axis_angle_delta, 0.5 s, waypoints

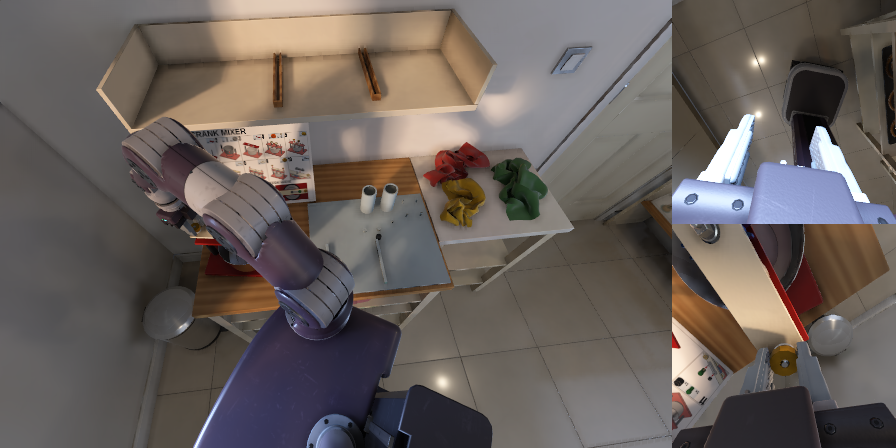R 525 -288 192, -1 0 -100, -7 100 0, 27. L 261 249 293, 0 0 -100, 0 -100 0, 60. Base. Head -67 58. Camera -30 -64 895, 21 -49 -85, -92 -40 0

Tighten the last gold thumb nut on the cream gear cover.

right position: 0.2 0.0 0.0; rotation: -0.03 -0.07 1.00 7.6; gripper: 3.8
left position: -0.1 0.0 0.0; rotation: -0.34 -0.94 -0.02 0.1
base: 0.0 0.0 0.0
head: 0.1 0.0
